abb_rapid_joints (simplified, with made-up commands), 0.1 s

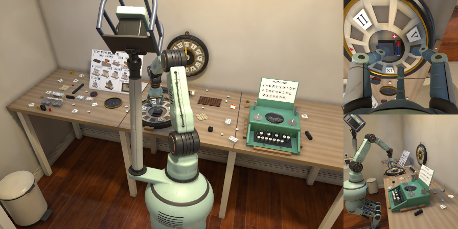R joints -35 23 98 -8 50 -111, 398 284 883, 1 1 -100, -86 50 0, 56, tips 0 -36 147, 31 18 146, -31 18 146. Torso joints 183. Base. Camera -905 -203 1858, 77 23 -60, 27 -96 -2
MoveAbsJ [-34.8,22.6,98.3,-7.8,50.0,-110.6], v10, fine, tool0;
g_MoveTo 55.9;
Set_thumb [0.0,-36.0,146.5];
Set_index [31.2,17.6,146.3];
Set_middle [-31.2,18.0,146.5];
Set_torso [182.9];
Set_base [0.0,0.0,0.0];

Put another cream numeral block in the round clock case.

MoveAbsJ [-34.7,22.6,98.3,-7.7,50.0,-110.6], v150, fine, tool0;
g_MoveTo 56.1;
Set_index [31.4,17.6,146.2];
Set_middle [-31.6,18.0,146.4];
Set_base [-0.1,-24.5,0.0];
